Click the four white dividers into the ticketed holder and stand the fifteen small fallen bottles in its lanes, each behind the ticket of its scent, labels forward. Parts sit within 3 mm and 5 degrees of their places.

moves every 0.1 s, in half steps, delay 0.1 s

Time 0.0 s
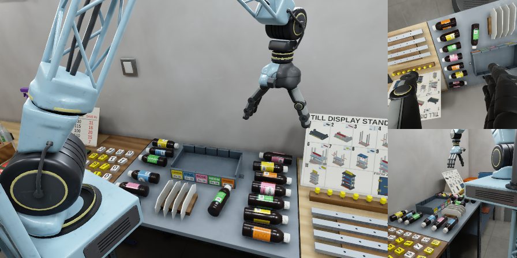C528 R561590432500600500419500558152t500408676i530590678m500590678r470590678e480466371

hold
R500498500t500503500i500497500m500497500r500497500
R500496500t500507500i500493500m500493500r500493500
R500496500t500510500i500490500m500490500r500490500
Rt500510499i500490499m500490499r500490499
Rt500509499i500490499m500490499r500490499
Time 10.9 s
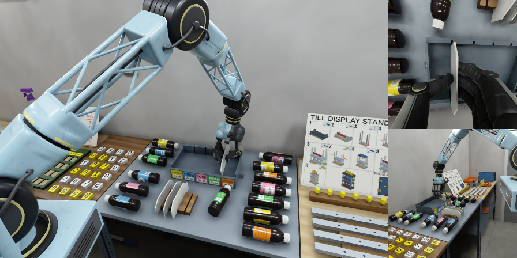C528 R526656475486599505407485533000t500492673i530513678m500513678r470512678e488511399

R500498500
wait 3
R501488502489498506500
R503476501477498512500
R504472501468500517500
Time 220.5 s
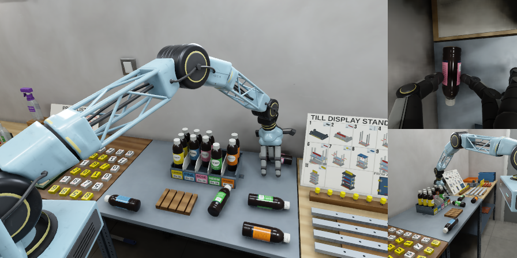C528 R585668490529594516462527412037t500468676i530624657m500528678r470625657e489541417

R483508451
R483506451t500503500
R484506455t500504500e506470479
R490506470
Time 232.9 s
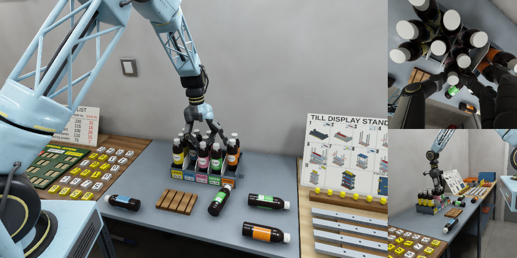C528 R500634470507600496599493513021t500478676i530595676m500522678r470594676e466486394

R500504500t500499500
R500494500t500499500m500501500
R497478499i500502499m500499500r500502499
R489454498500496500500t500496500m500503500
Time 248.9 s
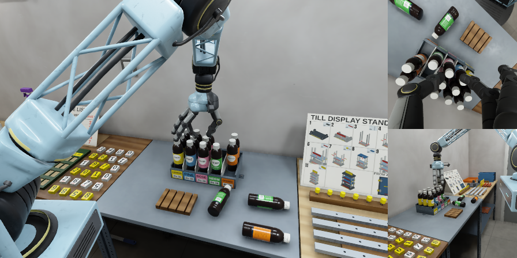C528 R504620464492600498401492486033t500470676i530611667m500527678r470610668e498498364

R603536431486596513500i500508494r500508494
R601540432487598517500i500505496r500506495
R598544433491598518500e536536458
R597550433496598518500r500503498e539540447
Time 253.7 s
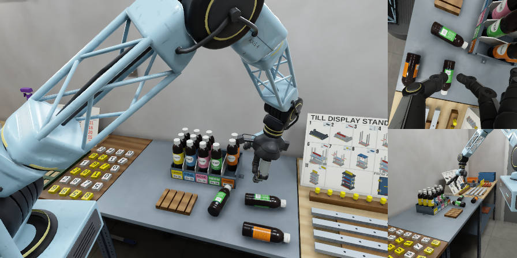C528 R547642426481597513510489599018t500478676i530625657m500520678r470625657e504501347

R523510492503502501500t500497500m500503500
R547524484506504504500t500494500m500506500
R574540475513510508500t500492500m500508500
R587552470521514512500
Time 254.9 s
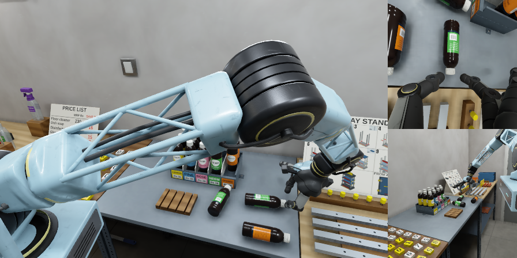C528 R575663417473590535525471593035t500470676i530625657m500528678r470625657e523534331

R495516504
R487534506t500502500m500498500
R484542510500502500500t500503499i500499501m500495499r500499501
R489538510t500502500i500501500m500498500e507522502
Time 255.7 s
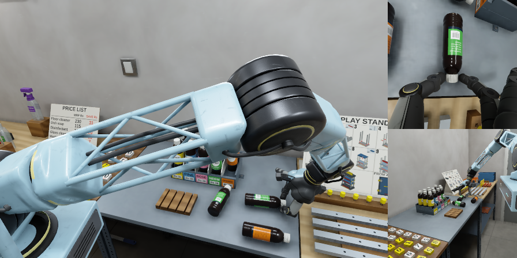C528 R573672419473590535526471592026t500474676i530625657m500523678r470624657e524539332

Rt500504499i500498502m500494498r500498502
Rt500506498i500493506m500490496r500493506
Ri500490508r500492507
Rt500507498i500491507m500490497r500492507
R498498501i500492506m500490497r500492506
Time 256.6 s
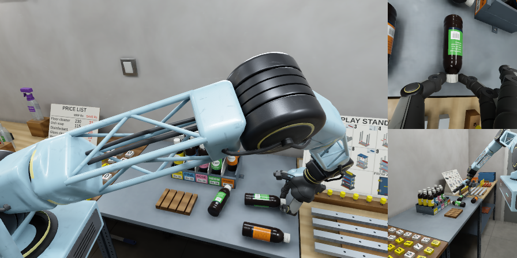C528 R572670419473590535524471593022t500476676i530608669m500521678r470610669e524537332

R475420508492486494500i500493504r500499501
R463410510489486493500r500496502
R450414513487486492500
R436428518485486493500i500497501r500498501
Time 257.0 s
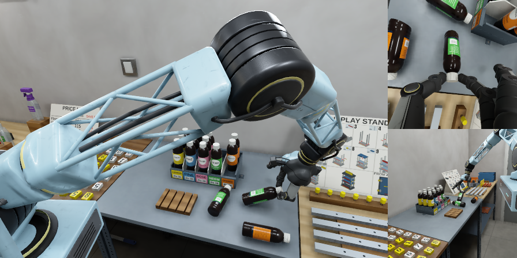C528 R567655420475593527514476596022t500476676i530600674m500521678r470607671e518522336

R427448521484490495500r500497502
R425462521484492497500t500508497i500497501r500496502e460442539
R432474519487494494500i500497501r500497501
R444480515489498487500
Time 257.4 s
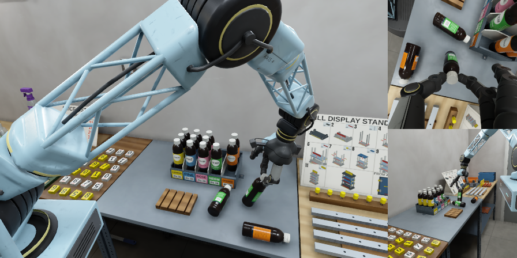C528 R552643424478596515505486599022t500476676i530597675m500521678r470602674e508505344

R455480511491500480500t500507498m500489496r500498501
R467480507493500475500r500496502
R480484503496500476500
R490488501498500482500
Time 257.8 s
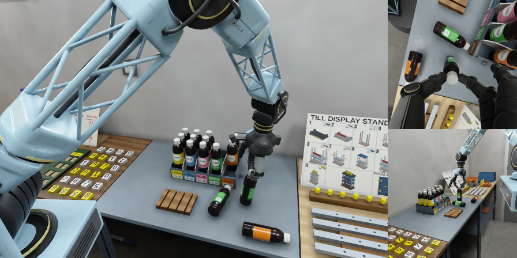C528 R543639426492599508503492600022t500476676i530595676m500521678r470599675e497493352

hold
R500496500r500498500
R500498500500498500500
hold
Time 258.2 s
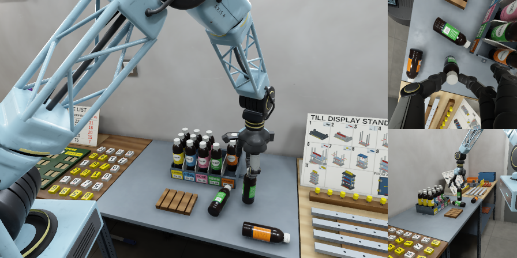C528 R542638427500600508503492600022t500476676i530595676m500521678r470596676e492488355

R498496501500500500500t500509497i500501500m500487495r500501500
R498486501500506500500t500513495m500480492
R498470505500512500500t500514495m500479492
R493444515499526498500t500515495i500499500r500499500
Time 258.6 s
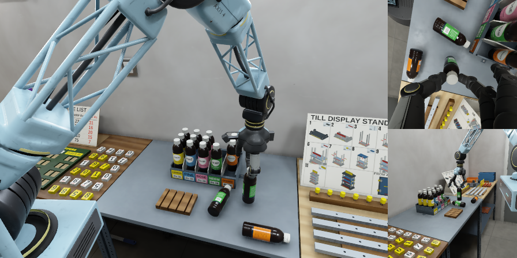C528 R542637427500600508504492600021t500476676i530596676m500521678r470596676e491487355

R489420525499540498500
R484404539499560498500r500499500
R479396550498576501500
R476402559498580501500e429462541
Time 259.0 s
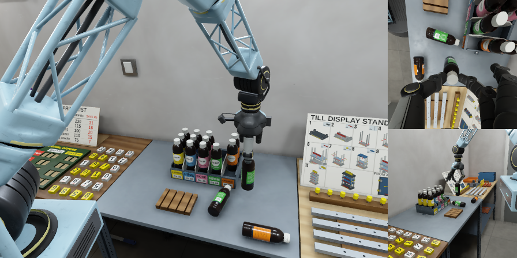C528 R539621432503600507533492594021t500477675i530594676m500521678r470595676e480478359

R475412562497578499500e438472540
R477422563497576499500
R475424568500576500500
R471426571499576498500
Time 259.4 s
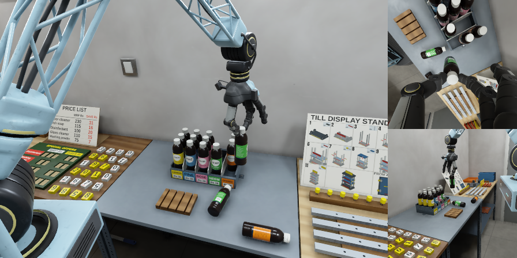C528 R534602445506600503580493560021t500477675i530595676m500521678r470594676e466472368

R471432571497576499500
R472440573498574501500
R472452573498574501500
R473470570500576500500
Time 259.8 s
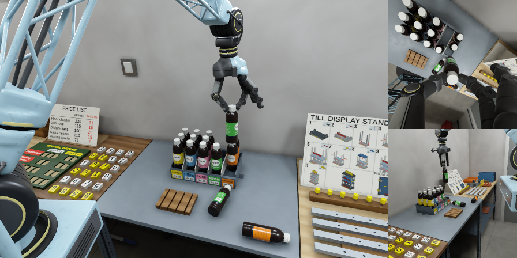C528 R528587460507600499599493508021t500477675i530595676m500521678r470594676e457471379

R471486571499578498500m500478491e490526556
R477516563497580499500
R480548553498582501500
R486578539500582500500
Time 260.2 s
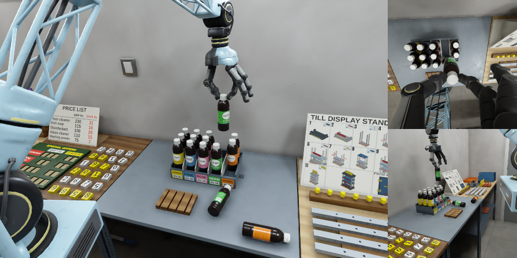C528 R522585475505600494587493451021t500477675i530595676m500521678r470594676e454477392

R489600525500578500500
R496606512500568500500
R500598506502554499500
R501572502502536499500
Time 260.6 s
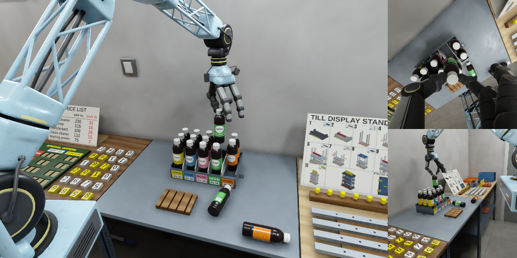C528 R520605481500600492547493412021t500477675i530595676m500521678r470594676e455487405

R499544498502520499500
R497522499500510500500e506506504
Re506502498
hold
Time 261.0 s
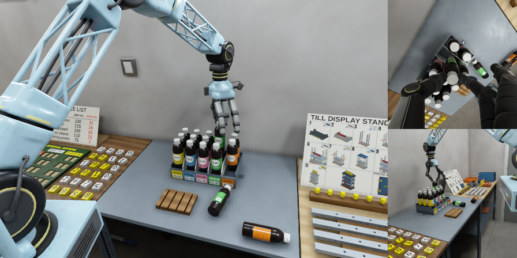C528 R520617481498600493529493404021t500477675i530595676m500521678r470594676e456491409

hold
R499498498
R499504496499500498500
R497510491
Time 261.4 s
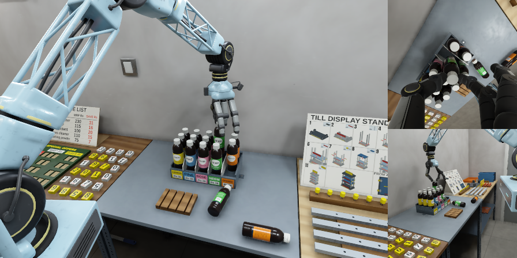C528 R520617481498600492529493404021t500477675i530595676m500521678r470594676e457491409

R495520487501502497500
R495530485501502497500
R495538485
R494544489499500498500
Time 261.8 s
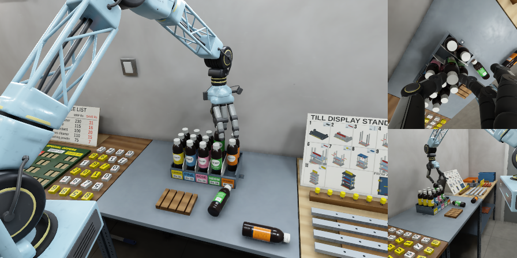C528 R519621479500600493528493404021t500477675i530595676m500521678r470594676e456491409

R496546493
R499544498
R500526500
hold
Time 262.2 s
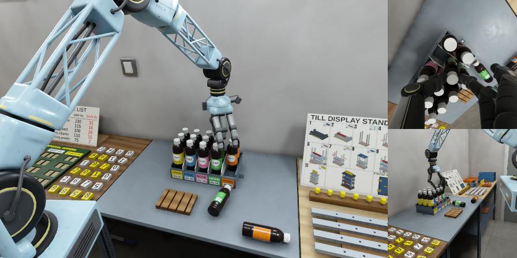C528 R518631477501600492528492404021t500477675i530595676m500521678r470594676e457494412

hold
R499498498
hold
hold
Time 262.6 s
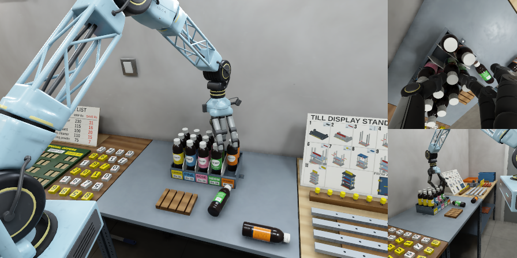C528 R518632477501600492528492404021t500477675i530595676m500521678r470594676e457495412

hold
R502498499
hold
hold
hold
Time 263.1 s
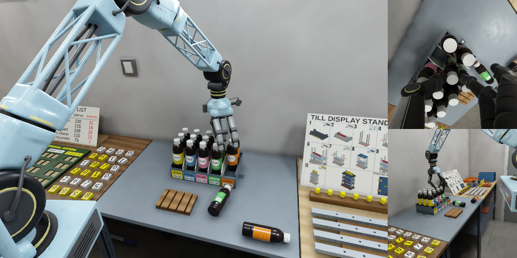C528 R519632477501600492528492404021t500477675i530595676m500521678r470594676e457495412

R498500501
R498504501500502500500
R497506499
R497508499
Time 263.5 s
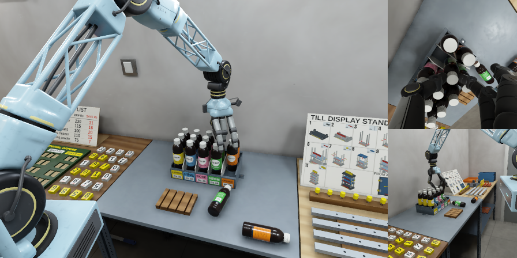C528 R519633477501600492527492404021t500477675i530595676m500521678r470594676e457495412

R500504500
hold
hold
hold
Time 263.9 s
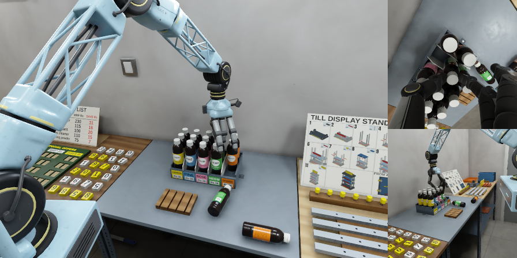C528 R518634477501600492527492404020t500477675i530595676m500521678r470594676e457495412

R500506500t500510497m500483494
Rt500503499m500494498
R500506500t500499500m500500501
R500504500m500501500
R499496498t500499500
R499480498m500499499
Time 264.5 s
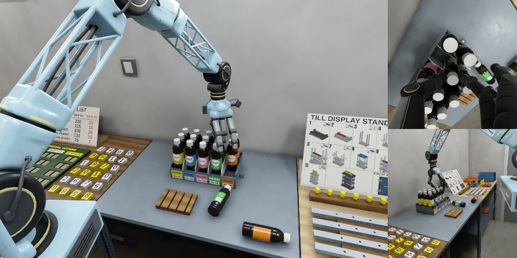C528 R518634477501600492527492404024t500476675i530595676m500523679r470594676e458496413

R501450496501494497500t500498500m500500499
R501424489501486496500t500494500i500504498m500505500r500504498e482454466
R500418468501470491500i500515492m500506500r500515492e476438447
R501432447502450487500t500496500i500520489r500517491e469428434
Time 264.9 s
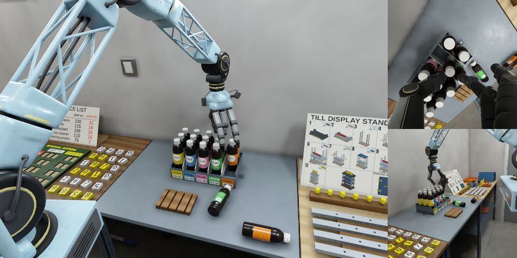C528 R519622475504600493534492406029t500472676i530596675m500525678r470596675e455490408

R501474422502438482500i500520488m500502500r500520488e474432429
R504520406506432481500i500516489r500516488
R504564406509432482500i500510492r500512491
R505588416507440485500r500507494
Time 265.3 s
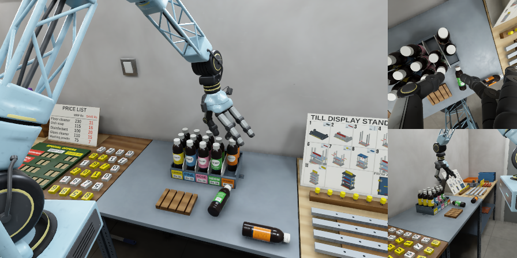C528 R520620458519598502572488431035t500470676i530620661m500528678r470619662e450476394

R502604432506462492500i500503497r500504497
R502612444503484497500i500503497
R504616456i500504496
R502614470
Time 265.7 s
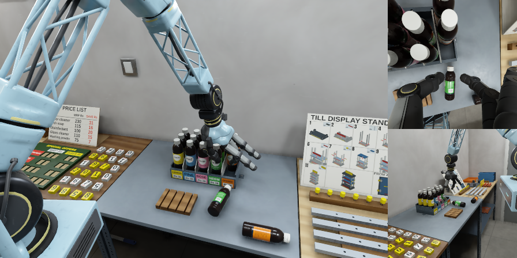C528 R521643445522597511586486450035t500470676i530621660m500528678r470625657e458478391

R500596483
R501572491
R501538496
hold
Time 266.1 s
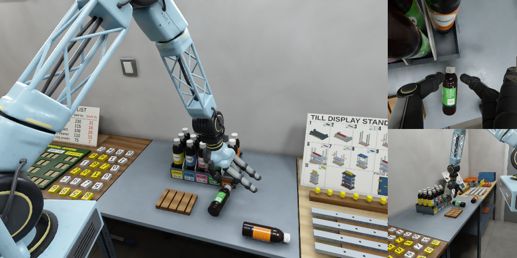C528 R521662441522597510585486450035t500470676i530621660m500528678r470625657e466490401

R498498501
hold
hold
hold
R503518503
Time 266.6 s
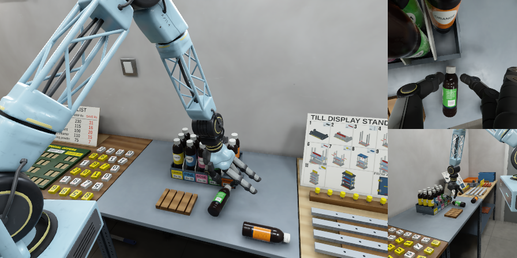C528 R521662441523597511585486450035t500470676i530621660m500528678r470625657e466491402

R507538508t500501500i500503497m500498500
R508548510
R507540508t500504499i500501499m500493498r500497502
R506524504t500502500i500504496m500498500r500500499
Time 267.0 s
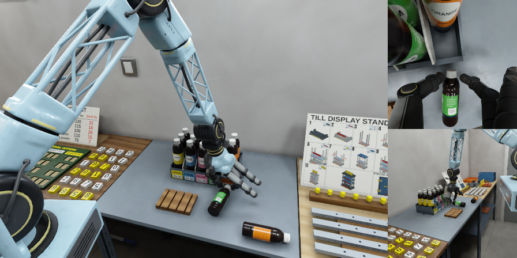C528 R522669443522597510585486450033t500470676i530621660m500527678r470625657e468496406

R503512501t500504500m500496500r500501499
Rt500504501m500497501
Rm500496500
Rt500501500m500500501
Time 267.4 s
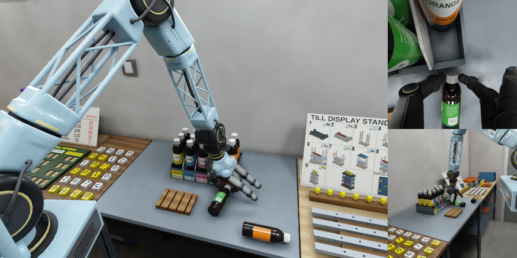C528 R523672443522597511585486450026t500474676i530620661m500523678r470625657e470500408

Rt500502499i500504497m500496499r500498502
Rt500505498i500500499m500491497r500494505
Rt500507497i500495504m500488495r500493506
Ri500492506m500490496r500493506
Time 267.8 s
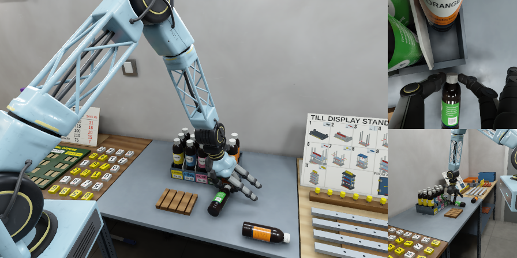C528 R523672443523597511585486450023t500475676i530621660m500521678r470622660e470499408

R499490498t500508498i500492506m500489497r500492506
R496478495498502501500i500492506m500489497r500492506
R492456490491504505500i500492505r500492506e492470475
R490438482485504512500i500492505r500492505e493460462
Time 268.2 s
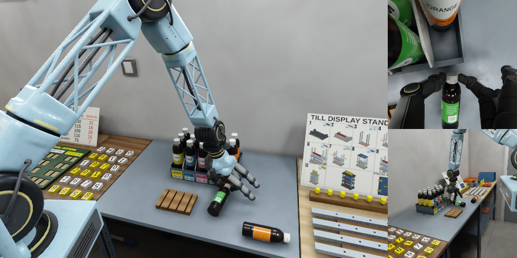C528 R522669442522597509585486449022t500476676i530611667m500521678r470613667e469498407

R486422473474506517500i500492505r500493504e493456456
R479414463468508524500i500492505r500497502e494460458
R473418452467508526500i500493504m500488496r500495503e496468463
R467430441469506526500e498474469
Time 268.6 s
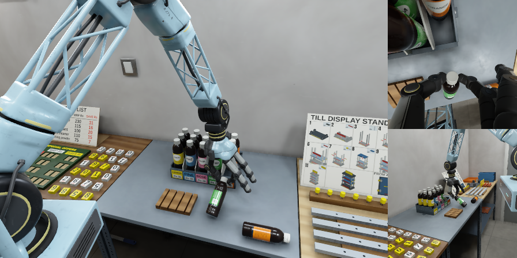C528 R518653435509599490584487447022t500476676i530602674m500521678r470606671e467489398

R462446433476504521500r500497501
R460462431486502515500i500498500r500499500
R463474436498502507500r500498501
R470482443508502499500i500498501r500496502
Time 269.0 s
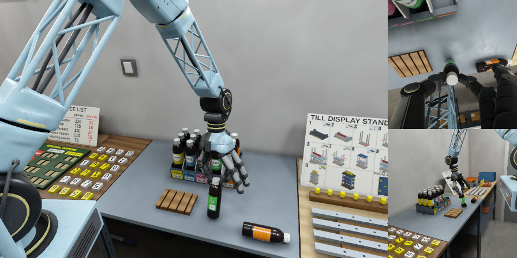C528 R510643421496597477584490447022t500476676i530597675m500521678r470602673e465482391

R476486455518500492500i500498501
R481488469523500488500
R487490481520500489500r500498501
R495492491514500491500
